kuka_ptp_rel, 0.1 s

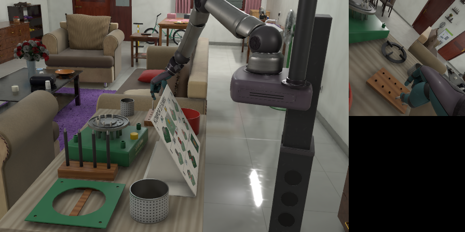R joints 36 70 -8 72 -108 -42 64, 575 -300 116, 0 1 -100, 93 36 0, 10, tips 15 29 125, 15 65 126, 6 43 74, -10 40 66, -22 39 60. Torso joints 859. Base. Camera -37 1343 666, 29 -89 -35, -95 -31 3

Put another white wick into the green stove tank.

PTP_REL {A1 0.20, A2 0.87, A3 0.15, A4 -0.61, A5 0.17, A6 0.15, A7 -0.35}
GRIP(10.1)
